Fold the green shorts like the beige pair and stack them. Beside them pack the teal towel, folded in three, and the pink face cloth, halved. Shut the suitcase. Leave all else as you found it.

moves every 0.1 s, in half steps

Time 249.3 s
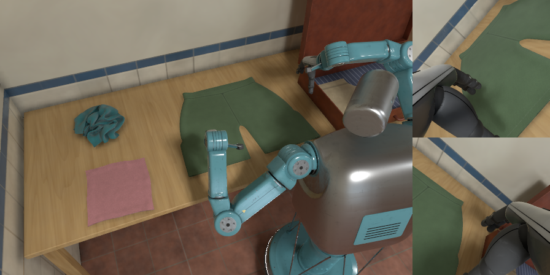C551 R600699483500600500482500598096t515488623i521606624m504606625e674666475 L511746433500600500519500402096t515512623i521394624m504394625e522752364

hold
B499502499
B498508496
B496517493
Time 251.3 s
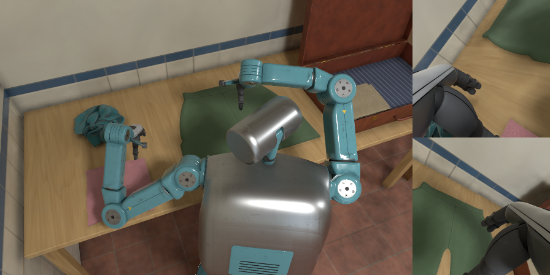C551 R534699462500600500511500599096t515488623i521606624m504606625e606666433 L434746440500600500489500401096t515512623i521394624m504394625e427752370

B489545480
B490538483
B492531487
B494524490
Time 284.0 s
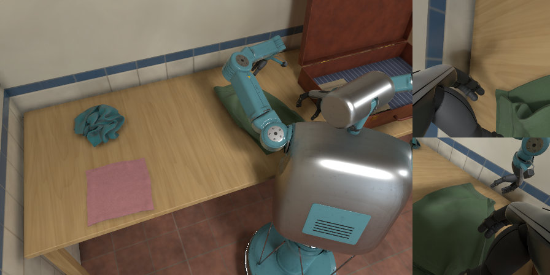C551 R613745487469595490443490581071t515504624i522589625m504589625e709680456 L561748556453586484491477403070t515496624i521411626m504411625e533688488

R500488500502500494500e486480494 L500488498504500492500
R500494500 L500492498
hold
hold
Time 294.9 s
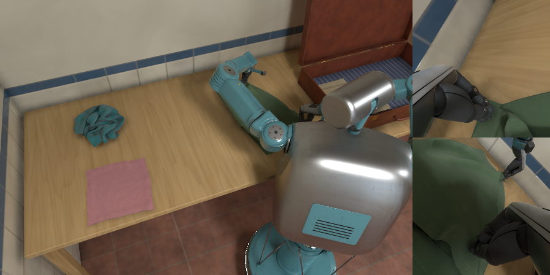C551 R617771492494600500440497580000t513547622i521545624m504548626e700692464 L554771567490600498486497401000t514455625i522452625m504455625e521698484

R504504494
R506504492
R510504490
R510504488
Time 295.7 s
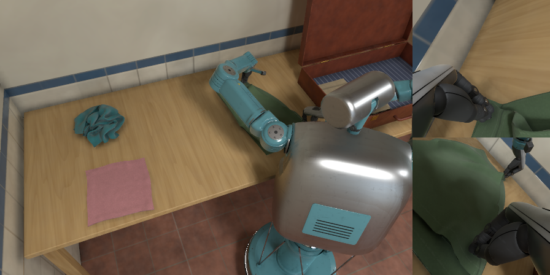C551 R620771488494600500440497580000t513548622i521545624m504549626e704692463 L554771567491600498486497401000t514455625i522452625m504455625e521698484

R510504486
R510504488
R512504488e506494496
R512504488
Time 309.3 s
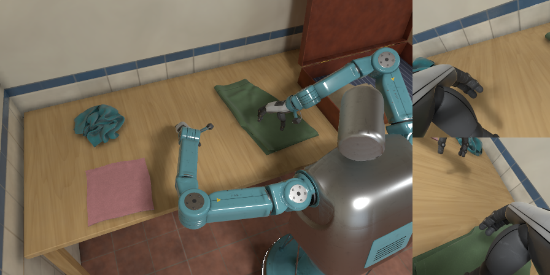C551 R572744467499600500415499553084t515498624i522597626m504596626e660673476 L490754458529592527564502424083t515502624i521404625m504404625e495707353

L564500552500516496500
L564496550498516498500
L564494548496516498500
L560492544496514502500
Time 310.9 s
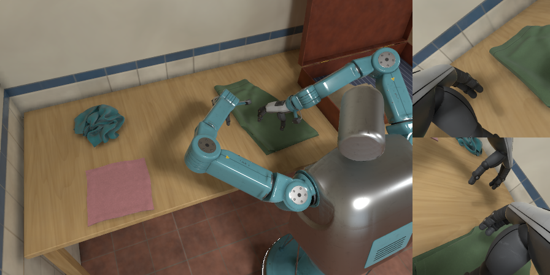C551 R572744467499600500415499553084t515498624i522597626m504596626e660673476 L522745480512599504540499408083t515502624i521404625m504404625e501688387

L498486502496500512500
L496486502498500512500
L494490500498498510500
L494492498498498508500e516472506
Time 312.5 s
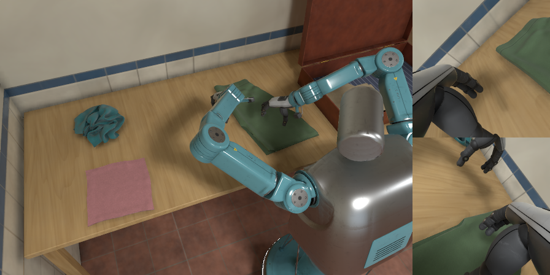C551 R577744476499600500420499560084t515498624i522597626m504596626e665674478 L519741480499600501541501409083t515502624i521404625m504404625e506679389

R536506570500522500500
R538510572500524500500
R536512570500522500500
R534514568502522498500e522506506
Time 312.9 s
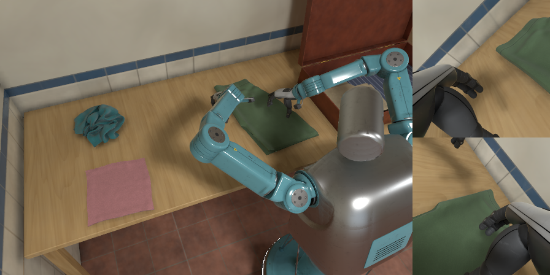C551 R585747491499600500431499572084t515498624i522597626m504596626e672677480 L520741480499600501541501409083t515502624i521404625m504404625e506679389

R532516568502522500500e514506504
R530518566502522500500
R530524564500522500500
R528534562500522500500
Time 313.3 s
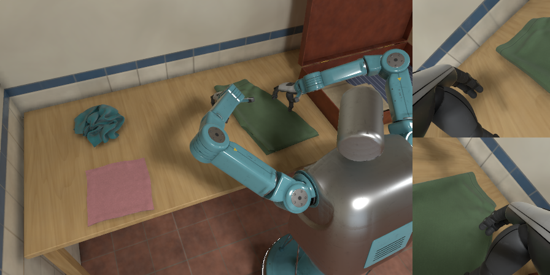C551 R591751506499600501444499583084t515498624i522597626m504596626e675679482 L520741480499600501541501409083t515502624i521404625m504404625e506679389

R526542560500522500500
R522544552500520500500
R518542542502518500500
R512532532502514500500
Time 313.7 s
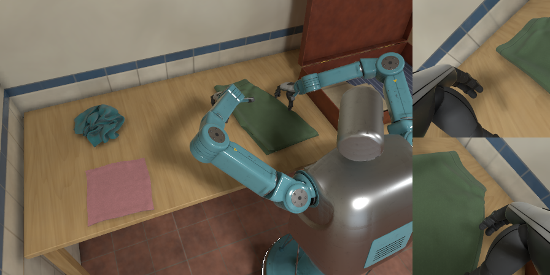C551 R596761516499600501456499590084t515498624i522597626m504596626e675685485 L520741480499600501541501409083t515502624i521404625m504404625e506679389

R508524522500510500500
R504512512
R502504504
hold
hold
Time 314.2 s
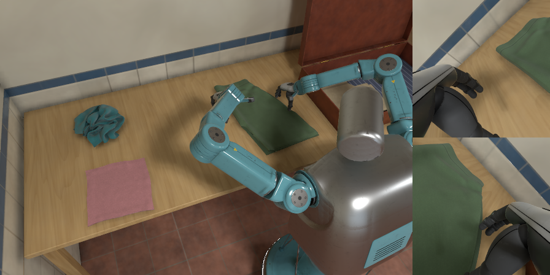C551 R597763518499600501459499591084t515498624i522597626m504596626e675687485 L519741480499600501541501409083t515502624i521404625m504404625e506679389

hold
L498500498500498500500
L492496496502496498500
L484490494502494498500
L476484490504492498500e498492482
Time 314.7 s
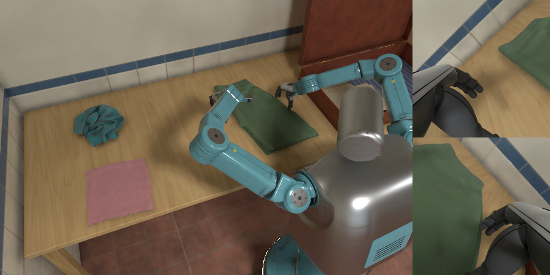C551 R597763518499600501459499591084t515498624i522597626m504596626e675687485 L518741480500600502543502410083t515502624i521404625m504404625e505679388

L468478486506488496500e496490472
L464474480508486492500e494492464
L458470476510484490500e492494456
L452468472510480490500e492496454
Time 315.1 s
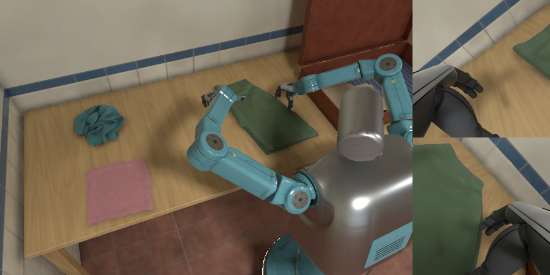C551 R597763518499600501459499591084t515498624i522597626m504596626e675687485 L510735476505600508552504415083t515502624i521404625m504404625e504677380

L448464468512478488500e492496446
L448464464514478484500e492500440
L448464460518476482500e492506436
L450464458520474478500e492514432
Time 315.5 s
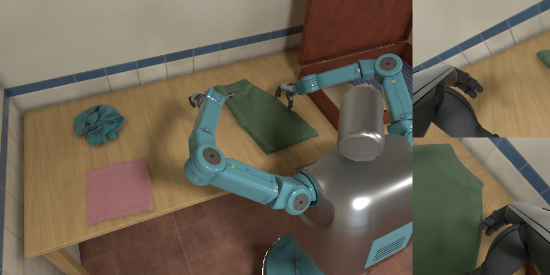C551 R597763518499600501459499591084t515498624i522597626m504596626e675687485 L501728470512598518564506424083t515502624i521404625m504404625e502677367

L452466456520474474500e494518430
L456468454522476472500e494526432
L462472458524478468500e492538432
L470476462526480464500e492546438
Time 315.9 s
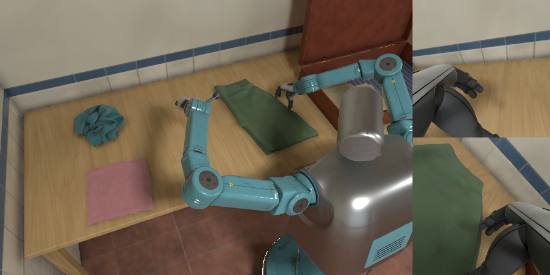C551 R597763518499600501459499591084t515498624i522597626m504596626e675687485 L491720460528587540579502439083t515502624i521404625m504404625e501683352

L478482466528480462500e494552442
L484488472528482462500e494560450
L484498476522486464500e492568464
L478512476514488470500e492570476
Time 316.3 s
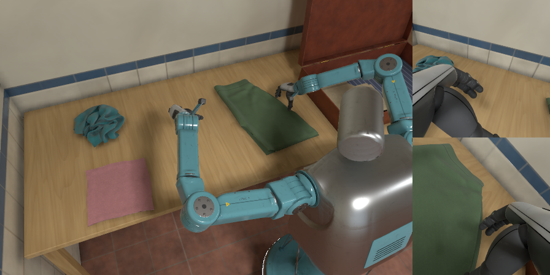C551 R597763518499600501459499591084t515498624i522597626m504596626e675687485 L487716454544567560586490449083t515502624i521404625m504404625e499696342

L474530478504490476500e494566484
L478542486498492482500e494568500
L488550498494496484500
L504550514494502486500
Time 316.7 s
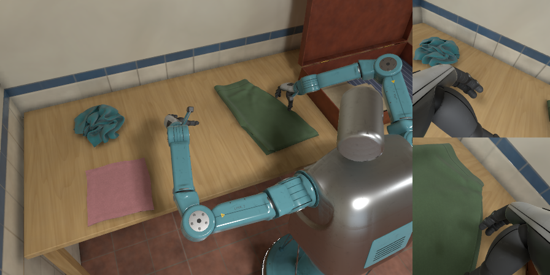C551 R597763518499600501459499591084t515498624i522597626m504596626e675687485 L483723452549560564586478454083t515502624i521404625m504404625e497711341

L522550530494508488500e490564542
L542546548494516490500e490544556
L558538560494522494500e492542566
L574530570494526498500e494542578
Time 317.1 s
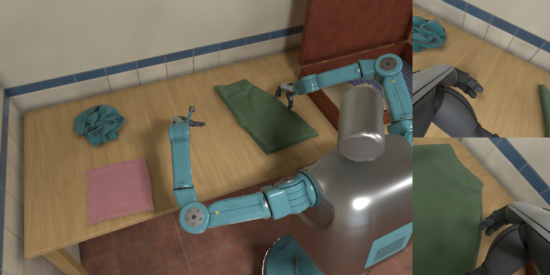C551 R597763518499600501459499591084t515498624i522597626m504596626e675687485 L492734461561558555578468447083t515502624i521404625m504404625e495724353

L584520574494528502500e496524586
L592508572494530508500e498508590
L596498570494532514500e502494592
L596492564492534518500e508484594
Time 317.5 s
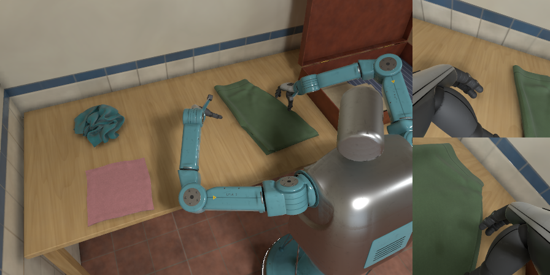C551 R597763518499600501459499591084t515498624i522597626m504596626e675687485 L509737474568562540568468434083t515502624i521404625m504404625e495727373

L594486558492532522500e512474592
L592482550494530526500e516462586
L586480544494528530500e520454580
L578476536494526532500e524446576
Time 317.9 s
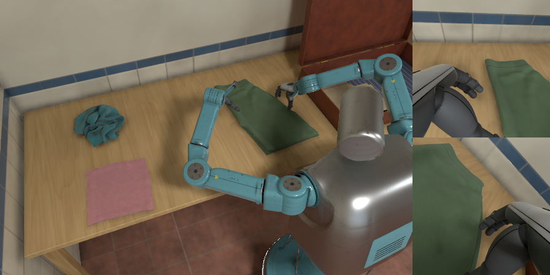C551 R597763518499600501459499591084t515498624i522597626m504596626e675687485 L531734486561577518554476419083t515502624i521404625m504404625e498719391

L568476530494522534500e526442566
L560476524494520536500e528440556
L550474518496516536500e530438548
L540476514496514534500e530440540
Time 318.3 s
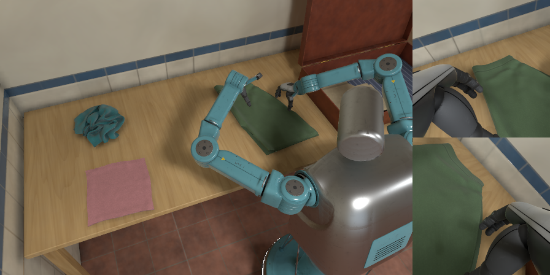C551 R597763518499600501459499591084t515498624i522597626m504596626e675687485 L542730491543590507547484413083t515502624i521404625m504404625e504706404

L532476512496512534500e530442532
L526478510498508532500e530444526
L520478508500506530500e530452524
L514478506498506526500e526458516
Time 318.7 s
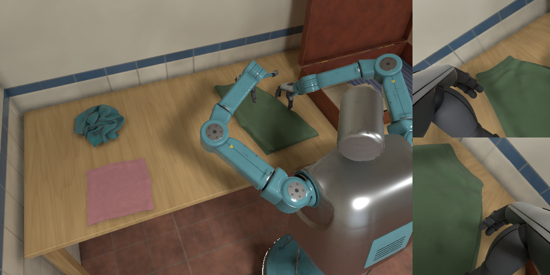C551 R597763518499600501459499591084t515498624i522597626m504596626e675687485 L548724493517598502543495410083t515502624i521404625m504404625e511695410

L510482506498504524500e524466514
L508484504500502520500e520470510
L506486502500502516500e516474506
L502490500500502510500e512480504
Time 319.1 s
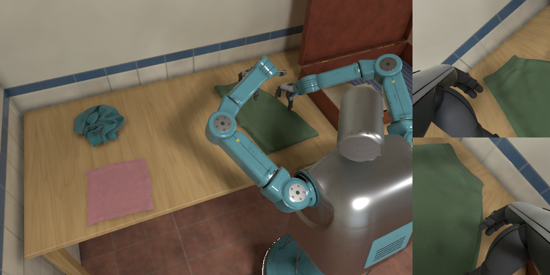C551 R597763518499600501459499591084t515498624i522597626m504596626e675688485 L549721494504600501542500409083t515502624i521404625m504404625e515688412

L502492500500500506500
L502498500500500504500
hold
hold
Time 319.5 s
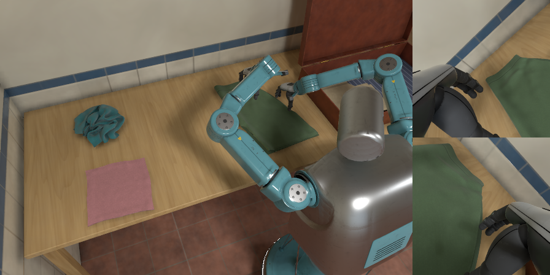C551 R597763518499600501459499591084t515498624i522597626m504596626e675687485 L549720494499600501541502409083t515502624i521404625m504404625e516686413

hold
L502506500
R498500500 L502514502
L502524504
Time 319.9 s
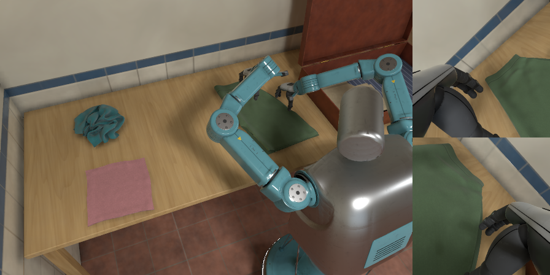C551 R596763518499600501459499591084t515498624i522597626m504596626e675687485 L549722494499600501541501409083t515502624i521404625m504404625e516687413

R498500498 L504530506
R498500498 L506538506
R498500498 L508544506
R498502498 L506548508
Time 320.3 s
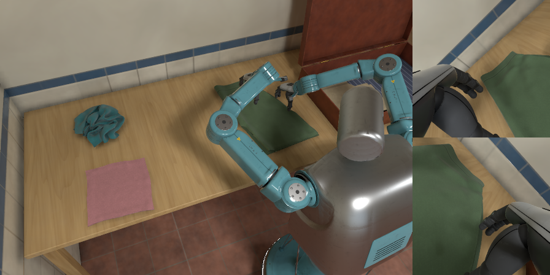C551 R596763518499600501459499591084t515498624i522597626m504596626e674687485 L550728495499600501541501409083t515502624i521404625m504404625e516691415

R498502498 L506548508
R498502500 L506546506
R498502500 L506548504e498518504
R498502498 L504548504e498518504
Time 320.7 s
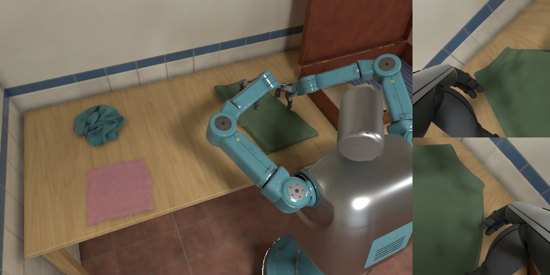C551 R596763518499600501459499591084t515498624i522597626m504596626e674687485 L551738497499600501541501409083t515502624i521404625m504404625e516695416

R498502498 L504546506e498520504
R498504500 L504546504e500522506
L504546504e498524504
R500504500 L502548502500500498500e498522504
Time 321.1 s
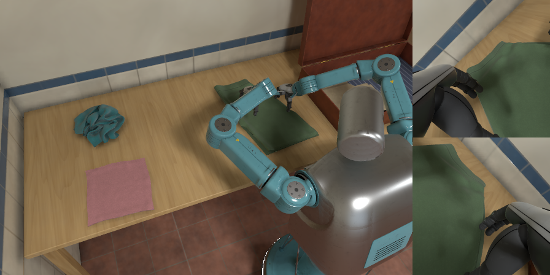C551 R595764518499600501459499591084t515498624i522597626m504596626e673688485 L552750498499600501541501409083t515502624i521404625m504404625e516700418

R500504500 L502550502
R500504500 L500546502
R500506498 L500546500
R500514500 L500546500
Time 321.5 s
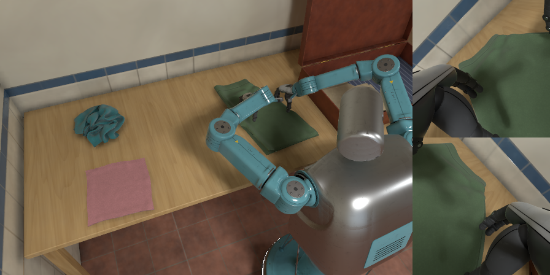C551 R595765517499600501459499591084t515498624i522597626m504596626e673688486 L553760498500600501541501409083t515502624i521404625m504404625e515705419

R500520500 L500548500
R500522500 L500542500
R500522500 L500536500
R500522500 L500526500e502508502
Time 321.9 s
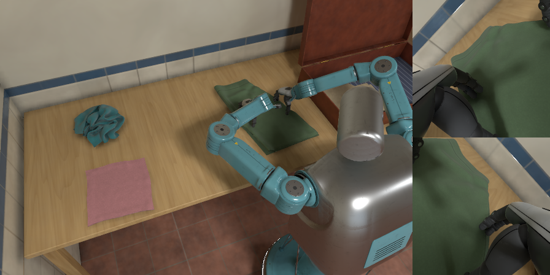C551 R595769517499600501459499591084t515498624i522597626m504596626e672691486 L553769498500600501541501409083t515502624i521404625m504404625e516710419

R500520500 L500518500
L500508500
R500504500
hold
Rt501500501m500500499 Lm501500500
Rt501505501i500498500m500498500 Lt500497500i500504500m501503500
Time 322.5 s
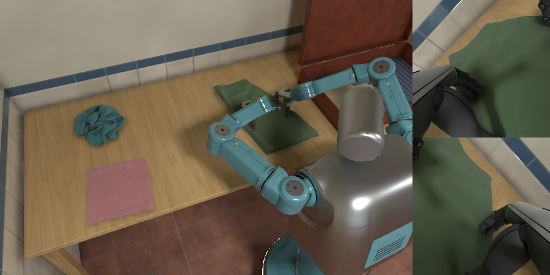C551 R595772517499600501459499591084t515497624i522597626m504596625e672692487 L553771498500600501541501409084t515502624i521404625m504404625e516711419

Rt500506500i500496500m500495500 Lt500495500i500506500m500505500
R500504500t500504500 Lt500494500i500506500m500505500
Rt500504500i500496500m500495500 Lt500494500i500506500m500505500
Rt500505500i500496500m500495500 Lt500494500i500506500m500505500
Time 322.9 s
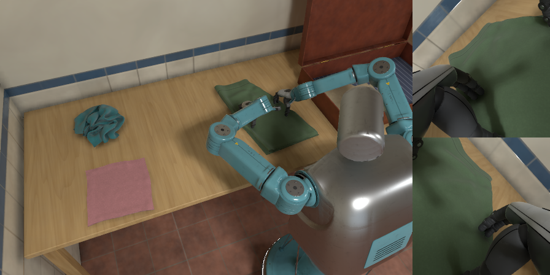C551 R595772517499600501459499591076t515501624i522592626m504592625e672692487 L553771498500600501541501409072t515497624i521411625m504409625e516711419

R500502500i500496500m500495500 Lt500494500i500506500m500505500
Rt500505500i500496500m500495500 Lt500494500i500506500m500505500
Rt500505500i500496500m500495500 Lt500494500i500506500m500505500
Rt500506500i500496500m500495500 Lt500494500i500505500m500505500
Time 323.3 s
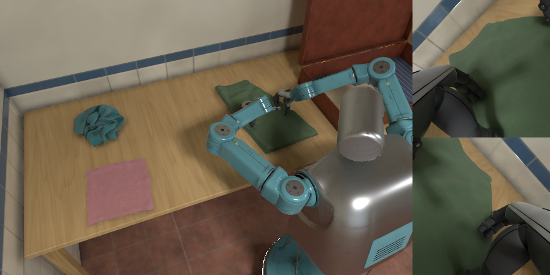C551 R595772517499600501459499591069t515504624i522588626m504588625e672692487 L553771498500600501541501409063t515493624i521417625m504413625e516711419

Ri500496500m500495500 Li500505500m500505500
Rt500506500i500495500m500495500 Lt500495500i500505500m500505500
Rt500506500m500495500 Lt500495500i500505500m500505500
Ri500495500m500495500 Lt500495500i500505500m500505500
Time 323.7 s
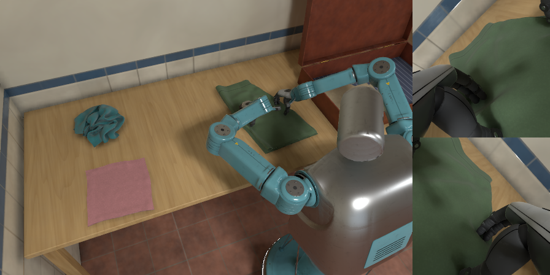C551 R595772517499600501459499591059t515509624i522583626m504582625e672692487 L553771498500600501541501409053t515488624i521423625m504418625e516711419

Rt500506500i500495500m500495500 Lt500495500i500505500m500505500
Ri500495500m500495500 L500504500t500495500i500505500m500505500
Rt501505500i499495500m500495500 Lt500495500i500505500m500505500
Rt501505500i499495500m500495500 Li500505500m500505500
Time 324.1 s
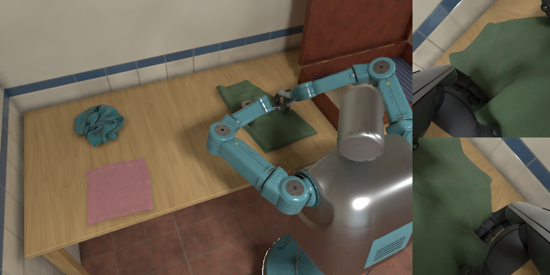C551 R595772517499600501459499591052t515511624i521578626m504578626e672692487 L553771498500600501541501409046t515485624i521427625m504422625e516711419

Ri500494500m500495500 Lt500495500i500505500m500505500
Rt500505500i500494500m500494500 Lt500495500i500505500m500505500
Rt500505500i500494500m500494500 Lt500495500i500505500m500505500
Rt500505500i500494500m500494500 Lt500495500i500506500m500505500
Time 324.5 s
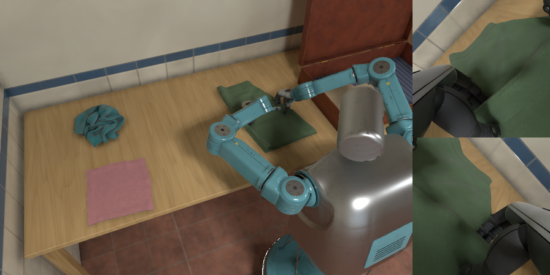C551 R595771517499600501459499591041t515515624i521571626m504571626e672692487 L553771498500600501541501409036t515482624i521433626m504428625e516711419

Rt500505500i500494500m500494500 Lt500495500i500506500m500505500
Rt500505500i500493500m500494500 Lt500494500i500506500m500505500
Rt500506500i500493500m500494500 Lt500494500i500507500m500505500
Rt500506500i500493499m500494499 Lt500494500i500507500m500505500
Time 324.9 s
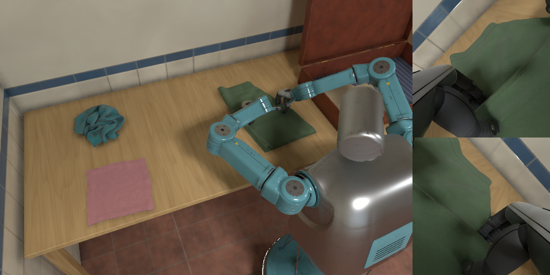C551 R595771517499600501459499591032t515518624i521565626m504565626e672692487 L553771498500600501541501409028t515478625i521439626m504432626e516711419

Rt500506500i500492499m500494499 Lt500493500i500508500m500506500
Rt500506500m500494500 Lt500493500i500509499m500506500
Rt500507500i500495500 Lt500492499i500510498m500506499
Rt500507500i500495500m500495500 Lt500492499i500509497m500506499
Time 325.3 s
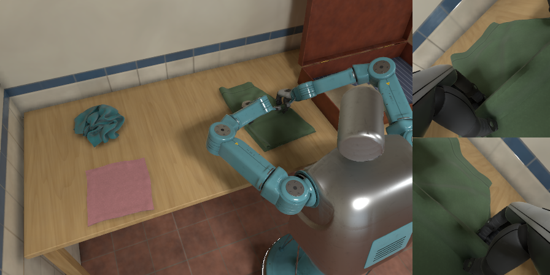C551 R595771517499600501459499591020t515523625i521557626m504559626e672692487 L553771498500600501541501409015t515473625i521447626m504440625e516711419

Rt500508500i500495500m500494500 Lt500496499i500507498m500506500
Rt500509499i500494499m500494499 Li500502499m500505500
Rt500509499i500494499m500494499 Lm500505500
Rt500504499i500494499m500494499 Lm500506500
